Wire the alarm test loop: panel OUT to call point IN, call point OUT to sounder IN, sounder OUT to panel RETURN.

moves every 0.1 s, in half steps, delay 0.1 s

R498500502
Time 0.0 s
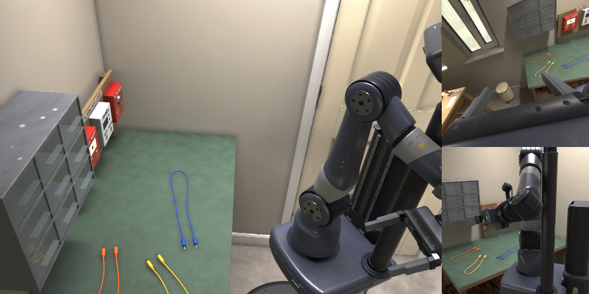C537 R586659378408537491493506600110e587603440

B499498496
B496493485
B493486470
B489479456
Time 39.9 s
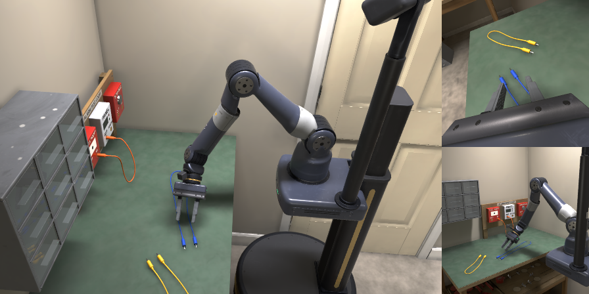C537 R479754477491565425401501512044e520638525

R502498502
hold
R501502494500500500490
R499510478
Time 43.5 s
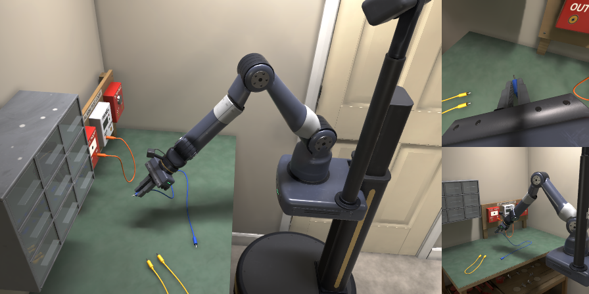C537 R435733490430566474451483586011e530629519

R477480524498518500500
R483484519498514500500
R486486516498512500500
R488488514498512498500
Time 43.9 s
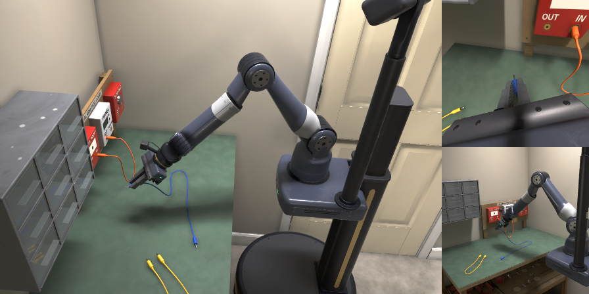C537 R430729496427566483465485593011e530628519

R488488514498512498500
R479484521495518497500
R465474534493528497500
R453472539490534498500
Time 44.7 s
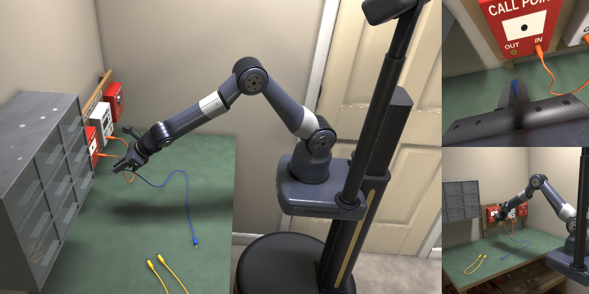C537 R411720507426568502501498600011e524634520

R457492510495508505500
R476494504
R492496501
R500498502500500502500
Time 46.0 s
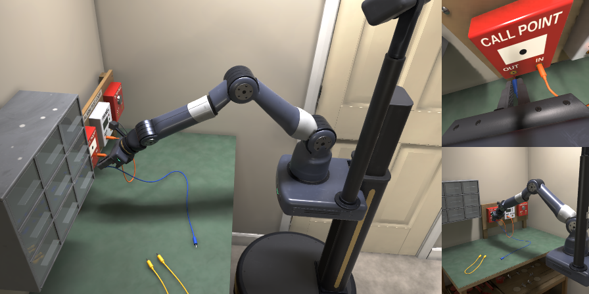C537 R401719508425566504505500600011e519640520

R490498501
R490498501
R488498504
R482498503
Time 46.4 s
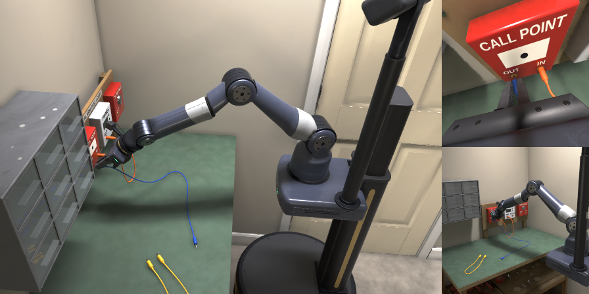C537 R398720508425566504505500600011e517643520

R482498503
R482500503
R478502501
hold
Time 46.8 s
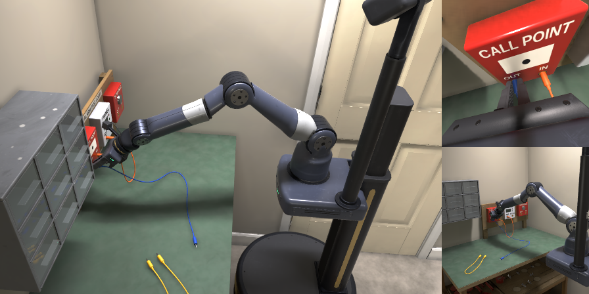C537 R396720509426567504505500600011e516645520

hold
R494498501498500502500
R502496502
R504496501
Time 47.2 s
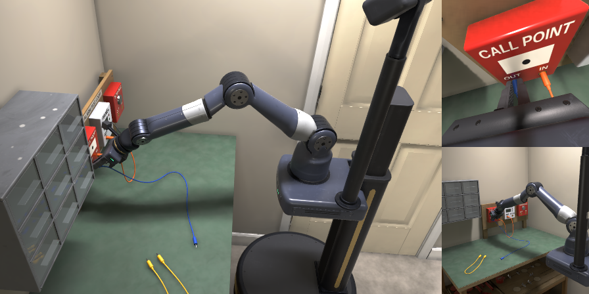C537 R396720509426567504505500600011e516645520

hold
hold
R502496502500500502511
hold
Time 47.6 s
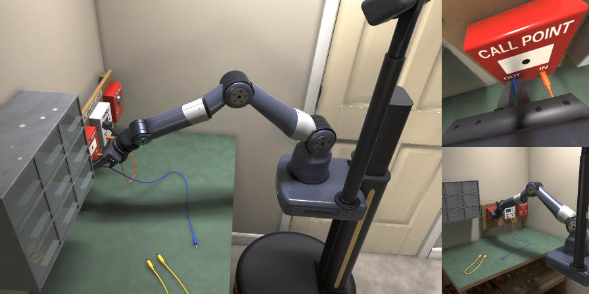C537 R396720509425566504505500600016e516644520

R502498502500500500500
R502498502
R504496501500500500506
R518482499502498500500
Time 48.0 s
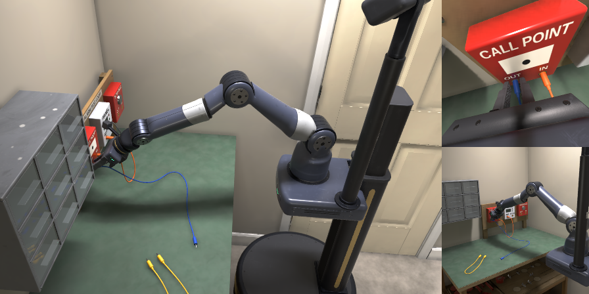C537 R397719509425566504505500600028e516644520

R536470497504494501505
R557474492510486502500
R575492485519476503505
R582506480521470505500
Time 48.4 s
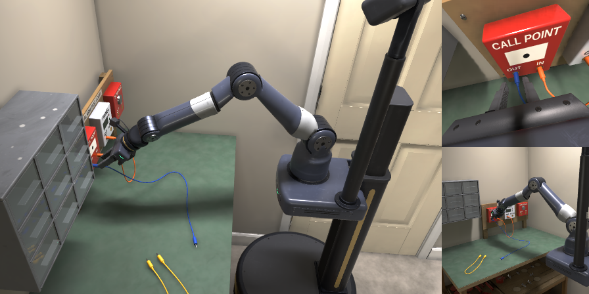C537 R407715506424565501495492600038e524634520

R580514480519468503506
R576520481514466502500
R572522479512466500500
R555518486508476499500
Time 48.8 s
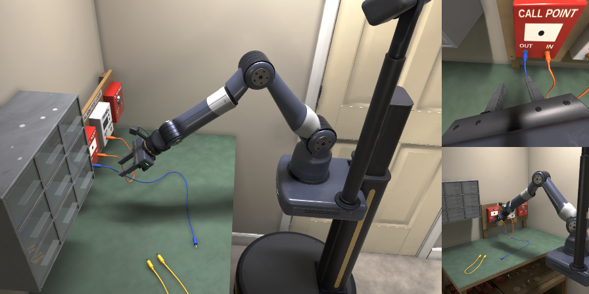C537 R424719502424564490471480593044e532626521

R531512491504486499500
R521508495502490502500
R520506497502492502500
R522506497502492500500
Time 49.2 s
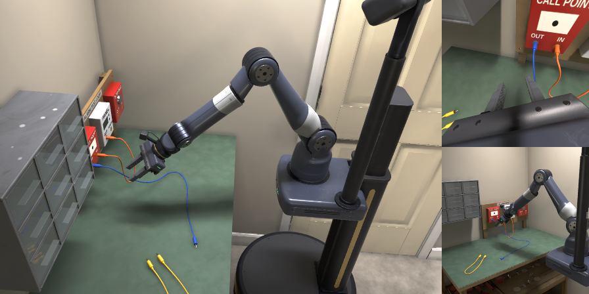C537 R429721500424563485463477590044e533625522

R521510493502490500500
R521508493502490500500
R525508494502488498500
R545516487504478499500
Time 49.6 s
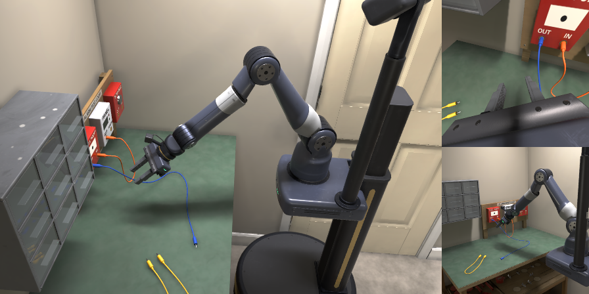C537 R434723499426564480456475586044e534624522

R566528480506468499500
R577534476504462499500
R579536474502462498500
R577536474499462496500
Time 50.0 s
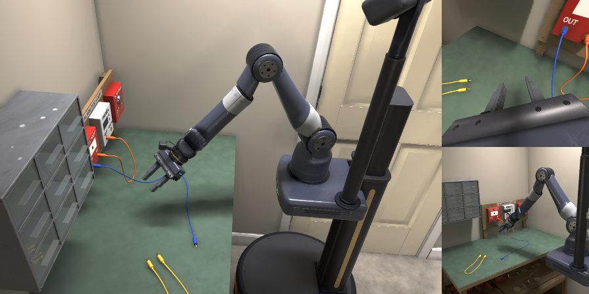C537 R448730494433565464436473572044e536622523

R577536474497462492500
R575538477497462490500
R575538477495462491500
R571538477492464489500
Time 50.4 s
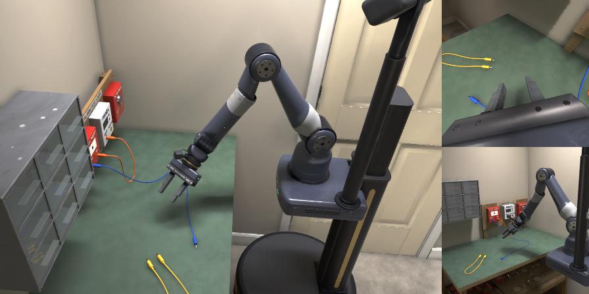C537 R464738488450567446417479551044e534624525

R571538477492464487500
R569538478492464485500
R566536480492466485500
R560536481494468485500
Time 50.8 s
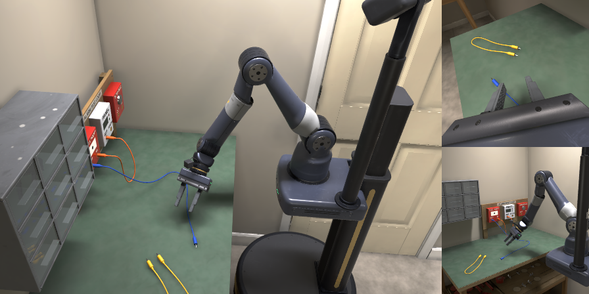C537 R479746483473567431405491529044e528628527

R554536482494470487500
R540530484495478491500
R527524488497486492500
R513512492497492496500
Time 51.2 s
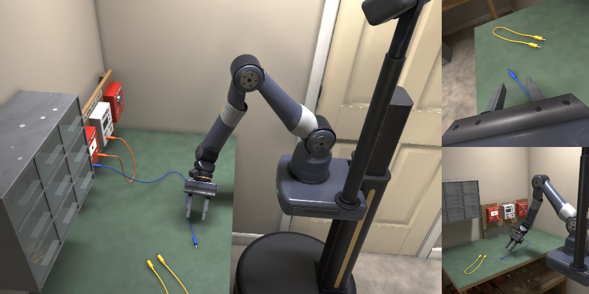C537 R488753479490566426401500512044e523634526

hold
R502498502500500500500
hold
R502500498500500500490
R499510482
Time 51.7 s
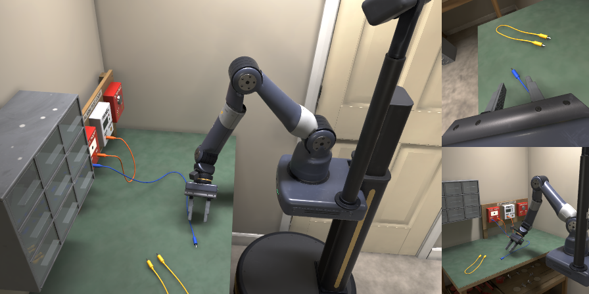C537 R489754479492566425401500511039e522635526

R497520466
R498528458
R498534460
R497534468
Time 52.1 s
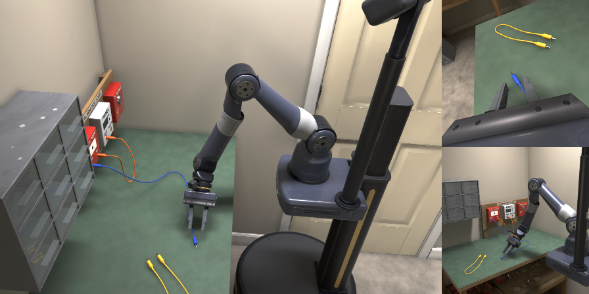C537 R488760470492566425401500511034e519640519

R498530476
R499522482
R500516488502500500500
hold
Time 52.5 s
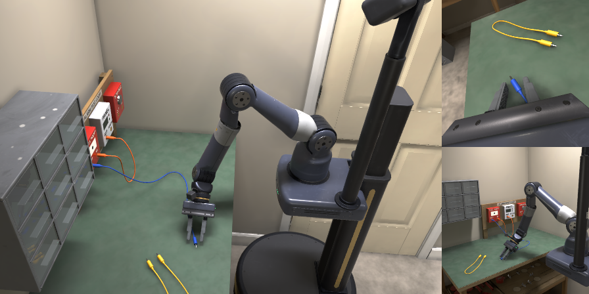C537 R487765466492566426401500511034e517644516

hold
hold
R500502500500500500466
hold
hold
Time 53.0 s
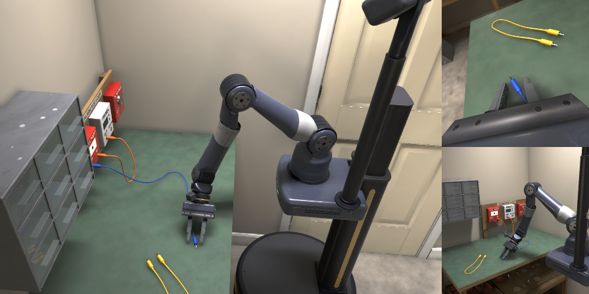C537 R487765466493567426401501511027e517645516

hold
hold
hold
R497490507500504502500
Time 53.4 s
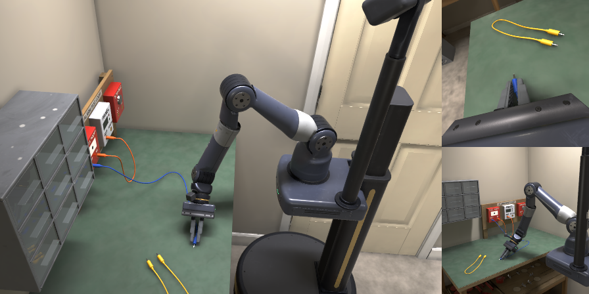C537 R487765466493567426401501511011e517645515

R488472518500508502500
R476458540502514500500
R461454566505522495500
R450456586507528491500
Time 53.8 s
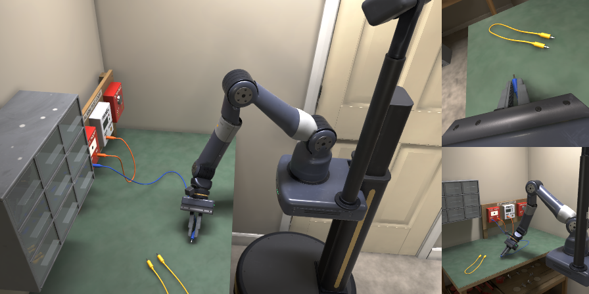C537 R483759472487568428402501519011e520638521

R443460595507530491500
R442468598509532491500
R442472600509534493500
R444472601507534493500
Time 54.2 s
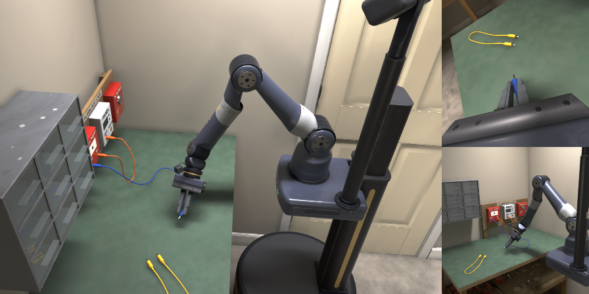C537 R471752492476573436409506541011e524632532

R446474601507532495500
R446474603508534497500
R446474603508534497500
R448474603508534497500
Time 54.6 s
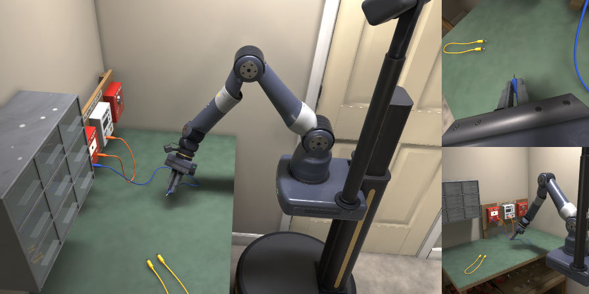C537 R459746514464577447422507563011e527630541

R451472604506534499500
R453472604506532501500
R451472606506532501500
R453472606506532501500
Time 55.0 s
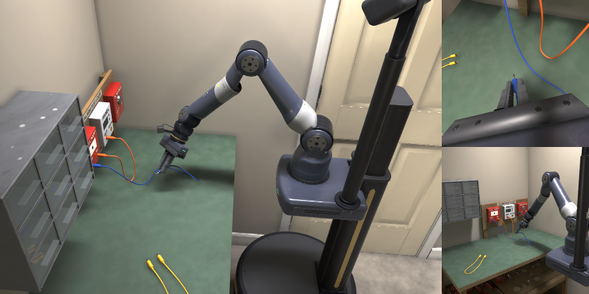C537 R448741537454580461440504580011e529629549

R457472605505532503500
R457470605505534505500
R457470605505532505500
R457468605505530505500
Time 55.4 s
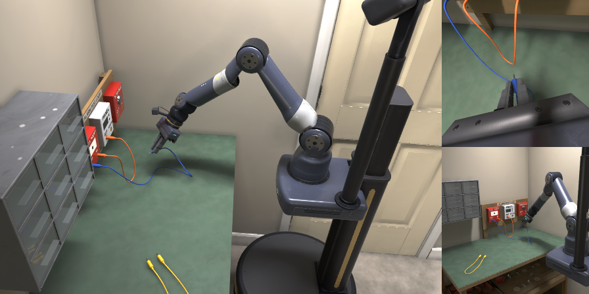C537 R438735560444580476461500592011e530630555

R459468607505532507500
R459466607505532509500
R457466605506530511500
R455464604504528512500
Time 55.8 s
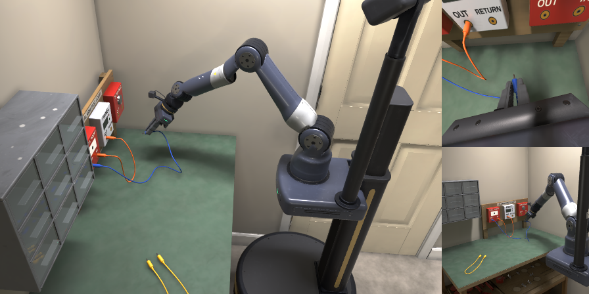C537 R430729580438578490480496598011e529632560

R452466600504526514500
R450468586506522515500
R449474566506516513500
R452482545504510512500
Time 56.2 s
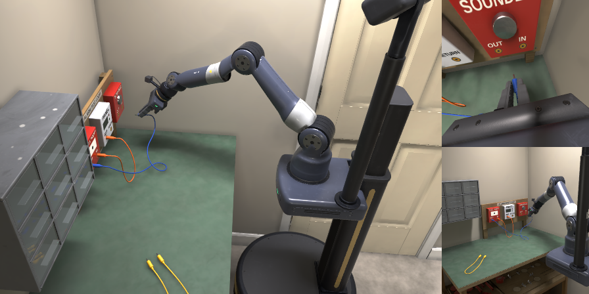C537 R418722603430571507501492600011e525640566

R459488526503504510500
R475494512503502508500
R490496501
R500498498
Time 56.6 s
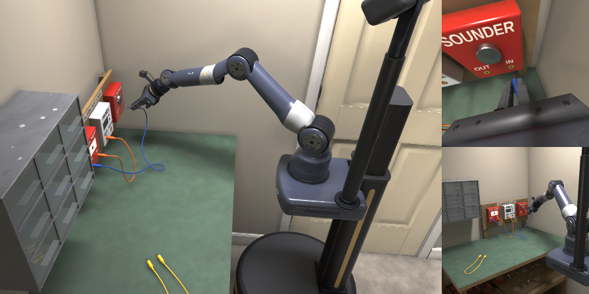C537 R410720608426566511505490599011e523645568

hold
hold
hold
R494496499
R486496498500500498500
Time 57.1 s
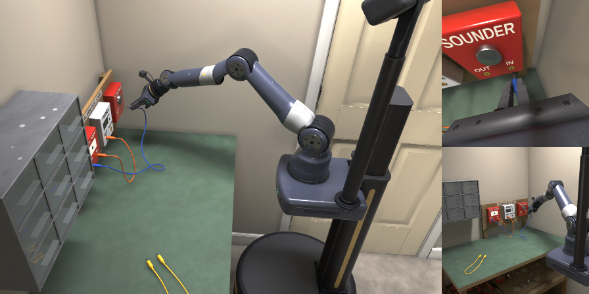C537 R409720608426566511505490599011e522645568

R484498498
R488498500
R492498499
R490496499
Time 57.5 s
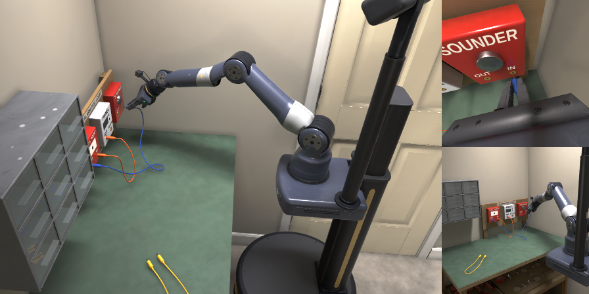C537 R406720608427567511505490599011e520648568

R488496500
R488498500
R484498500
R480498501
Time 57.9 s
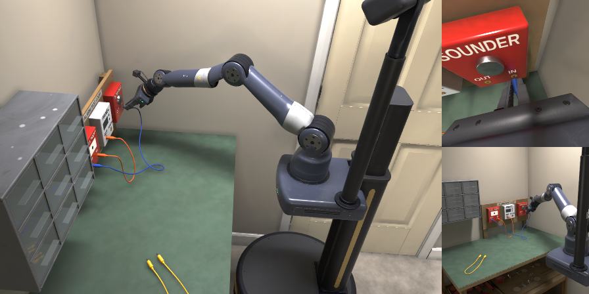C537 R403720608427568511505490599011e519651568

R478500501
R476502502501500504500
R478502501
hold
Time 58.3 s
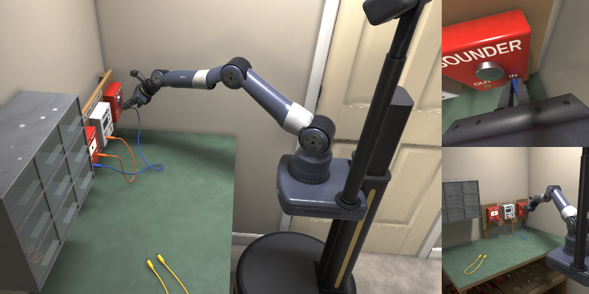C537 R402720608427568510505490599011e517654568

R494498501
R502496500
R504494499
hold
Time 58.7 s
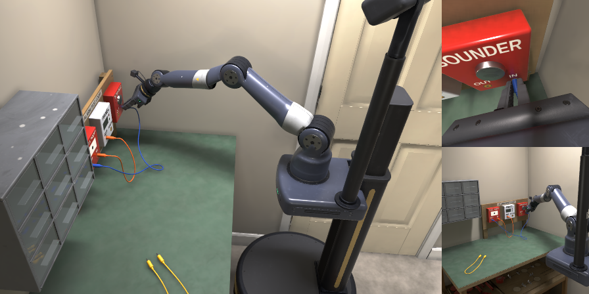C537 R402720608427567511505490599011e518652568

hold
R502494500500500502511
hold
hold
hold
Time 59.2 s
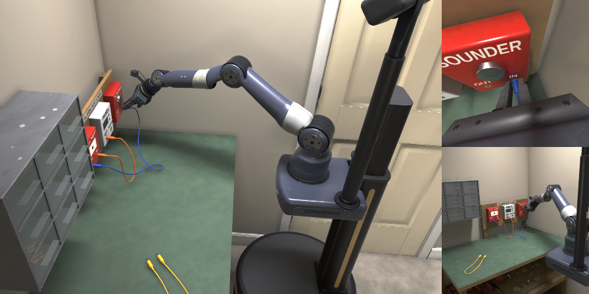C537 R402719608426567511505490599022e518652568

R504498497500500500506
R515486490498500500500
R527472478496500501505
R537474452492504503500
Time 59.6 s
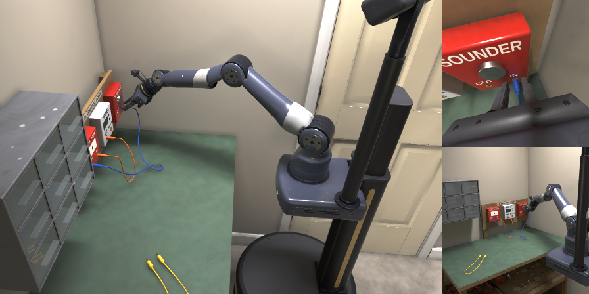C537 R404718607426567510505491599032e520647567

R543488423486506504506
R545498406485508506500
R542504403485508506505
R540508403486508504500
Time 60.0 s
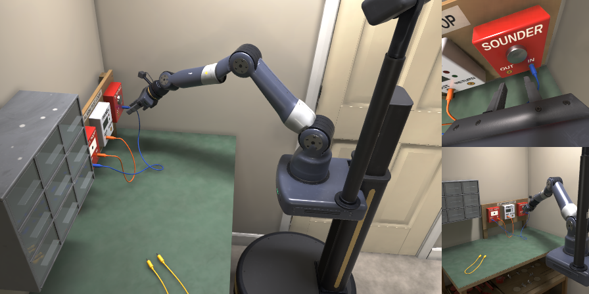C537 R413716590424564508511500599043e527634558

R542512403488510504500
R542514403490512503500
R542516401492512501500
R538514403494510503500
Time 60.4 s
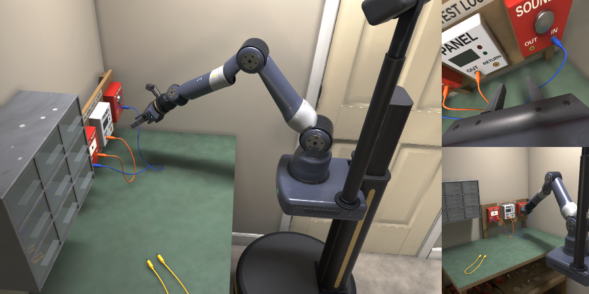C537 R421718569423563509519509598044e531627547

R538516401496508503500
R538518403496508503500
R539518405498508502500
R539520405500506502500
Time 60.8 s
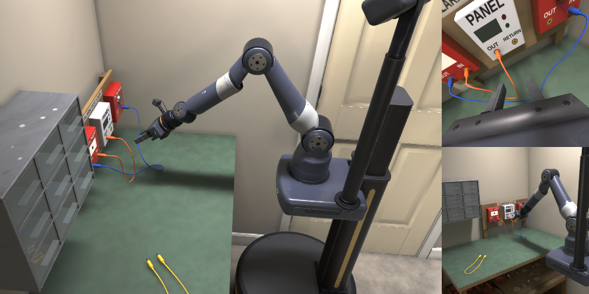C537 R429722548422562513525512596044e533624536

R538520403500506502500
R538520403502508500500
R537520406504508499500
R538522403506506501500
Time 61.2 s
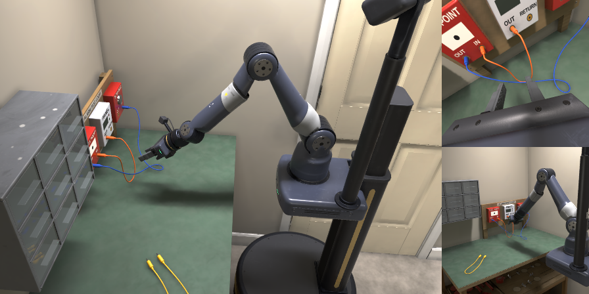C537 R437727527423561518530510595044e534624523

R536522404506506501500
R535522406506506501500
R537522406506508499500
R539522405508508499500
